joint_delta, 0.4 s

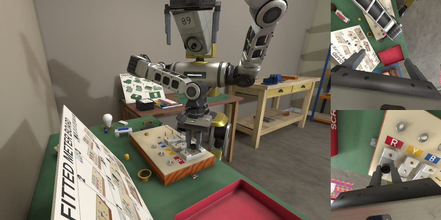R joints 101 -7 -107 81 -76 74 81, 386 106 879, 0 0 -100, 6 -100 0, 24. L joints 141 14 -113 58 -45 110 -113, 449 111 1237, 0 1 -100, -42 91 1, 110. Torso joints 359. Base. Camera 895 288 1183, -82 -48 -29, -50 86 -2

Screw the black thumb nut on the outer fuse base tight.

R526492471499536473983476
